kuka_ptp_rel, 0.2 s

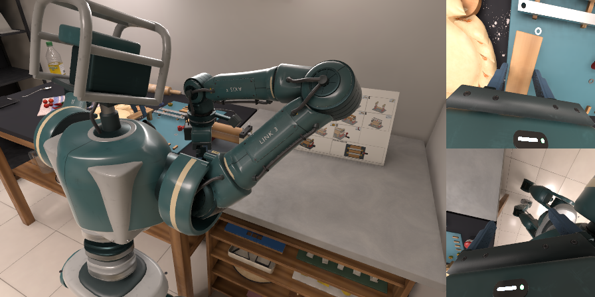R joints 152 40 -104 140 -38 76 -36, 199 -120 1133, 0 -1 -100, -84 -54 1, 110. L joints 94 53 -102 42 -79 72 -14, 596 543 972, 26 0 -97, -2 -100 0, 53. Torso joints 405. Base. Camera -325 -495 1573, 73 44 -52, 51 -86 0

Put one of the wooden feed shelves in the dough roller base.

L: GRIP(8.0)
